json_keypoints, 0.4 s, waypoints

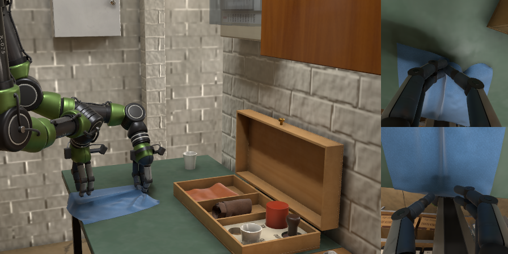R 297 102 59, 1 -3 -100, 20 -98 3, 36, tips 0 -27 146, 12 26 147, -12 26 147. L 500 139 23, -1 2 -100, 19 -98 -2, 0, tips 0 6 145, 12 -3 146, -12 -4 147. Base. Camera 93 -1365 586, 35 91 -23, 93 -36 0
{"right": {"points": [296.7, 105.6, 179.0, 291.7, 130.0, 58.3, 303.0, 74.9, 59.8], "thumb": [0.0, -27.3, 145.6], "index": [11.5, 26.0, 146.7], "middle": [-11.5, 26.1, 146.6]}, "left": {"points": [500.8, 137.0, 142.6, 501.9, 129.4, 22.4, 498.1, 149.0, 22.8], "thumb": [0.0, 6.4, 145.5], "index": [11.5, -3.2, 146.3], "middle": [-11.5, -3.9, 147.1]}, "base": [0.0, 0.0, 0.000]}

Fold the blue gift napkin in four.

{"right": {"points": [297.1, 105.1, 178.3, 292.1, 130.2, 57.7, 303.5, 75.0, 58.9], "thumb": [0.0, -27.5, 145.5], "index": [11.5, 26.1, 146.6], "middle": [-11.5, 26.2, 146.5]}, "left": {"points": [519.8, 136.2, 142.6, 520.6, 128.3, 22.4, 517.3, 148.5, 22.8], "thumb": [0.0, -18.0, 130.9], "index": [11.5, 14.5, 136.5], "middle": [-11.5, 16.3, 136.2]}, "base": [0.7, 0.0, 0.000]}
